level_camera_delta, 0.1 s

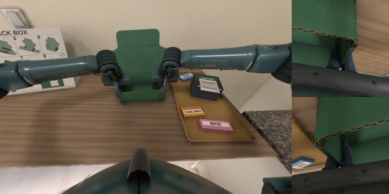R 84 323 443, -1 86 50, -100 0 -3, 7. L -127 325 423, -2 86 51, -100 0 -5, 7. Base. Camera 1261, 0 68 73, 100 0 0

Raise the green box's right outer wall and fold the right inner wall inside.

R498509503500499502499 L500514500500499501501 B500500500
